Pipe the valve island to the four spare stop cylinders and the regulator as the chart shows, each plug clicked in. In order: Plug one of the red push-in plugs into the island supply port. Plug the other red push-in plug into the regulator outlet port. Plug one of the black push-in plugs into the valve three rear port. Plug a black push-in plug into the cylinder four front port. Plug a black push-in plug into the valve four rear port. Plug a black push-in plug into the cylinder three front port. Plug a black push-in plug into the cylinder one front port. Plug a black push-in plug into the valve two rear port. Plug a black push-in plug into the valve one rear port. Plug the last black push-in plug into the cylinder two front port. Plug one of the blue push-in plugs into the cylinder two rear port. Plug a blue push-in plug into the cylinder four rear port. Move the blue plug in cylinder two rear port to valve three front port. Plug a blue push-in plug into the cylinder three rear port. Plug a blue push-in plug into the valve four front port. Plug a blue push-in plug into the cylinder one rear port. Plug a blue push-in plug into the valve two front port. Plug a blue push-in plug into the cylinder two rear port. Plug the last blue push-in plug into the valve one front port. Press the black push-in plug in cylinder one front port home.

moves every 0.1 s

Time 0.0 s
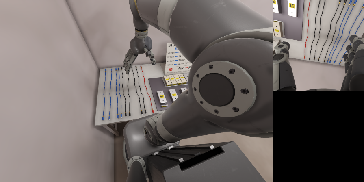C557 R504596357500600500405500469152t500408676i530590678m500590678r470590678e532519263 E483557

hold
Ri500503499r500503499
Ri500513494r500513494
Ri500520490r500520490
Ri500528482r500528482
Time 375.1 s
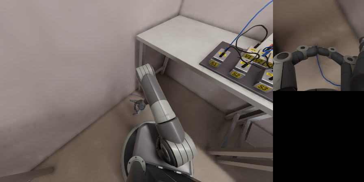C557 R493750345442581493477492597000t500487657i530610668m500507660r470611668e511598339 E513557

R500518500e499517499
R500516500e499516499
R500513500e499513498
R500509500e500509499
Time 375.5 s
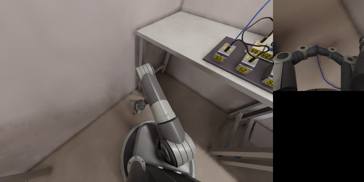C557 R493748345442581493477492597000t500487657i530610668m500507660r470611668e511596338 E513557

R500507499
R500503500
hold
hold
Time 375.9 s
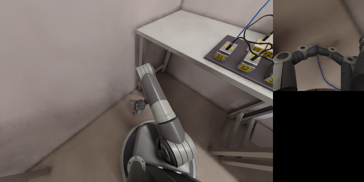C557 R493749345442581493477492597000t500487657i530610668m500507660r470611668e511596338 E513557

R503505502500499499500
R506509504500497499500t500499499i500502498m500501499r500502498
R509514506500496500500t500494500i500508494m500508500r500508494
R511518508500496500500t500489500i500513490m500515500r500513490
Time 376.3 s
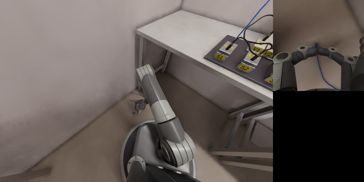C557 R495752346443582491473492596000t500486657i530612667m500509659r470613666e512600339 E513557

R511521507500496500500t500489501i500512490m500514501r500512490
R510521507500496500500r500507494
R509521507500496500500i500504497
R508521506500496500500
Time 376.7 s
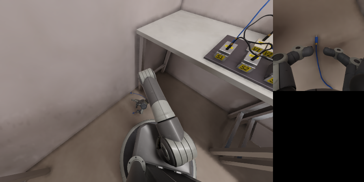C557 R500761349444582487467493594023t500476658i530624657m500522660r470624657e516610342 E513557

R507520504t500500501
R505517503500499500500t500501500
R503513502501499499500t500501500e497513499
R501509502
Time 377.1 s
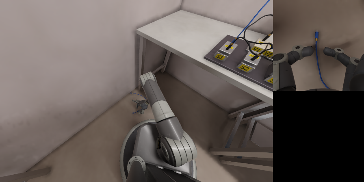C557 R502769351444582485464493593023t500476658i530625657m500523660r470625657e517618342 E513557

Rm500499500
R500501500500500500500
hold
hold
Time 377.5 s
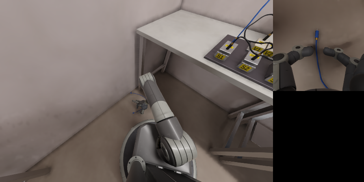C557 R502770351445582485464493593023t500476658i530625657m500522660r470625657e516619342 E513557

R494504498
R487509495500501500500
R481516492
R479520491500501500500
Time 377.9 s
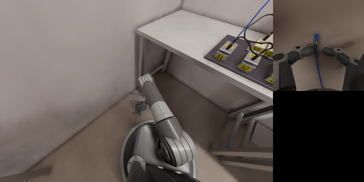C557 R497774349445582485465493593023t500476658i530625657m500522660r470625657e514622341 E513557

R483521492
R489518496
R494513498501501500500
R498509499
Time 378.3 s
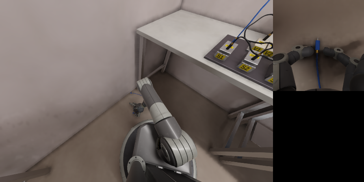C557 R491782346444582486466493594022t500476658i530625657m500522660r470625657e512629340 E513557

hold
hold
hold
R500501500
R500502501t500504500m500495500
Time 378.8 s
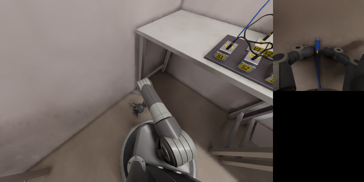C557 R491783347444582487466492594022t500476658i530625657m500522660r470625657e513630340 E513557

R500501500499499500500t500505500
Rm500495500
R500501500t500504500m500495500
Rt500503500m500495500
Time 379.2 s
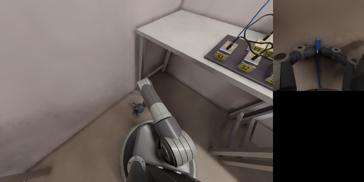C557 R491783346445582486465492593012t500481658i530625657m500515660r470625656e513630340 E513557

Rt500503500m500495500
Rt500504500m500495500
Rt500504500m500495500
Rt500500499m500499499
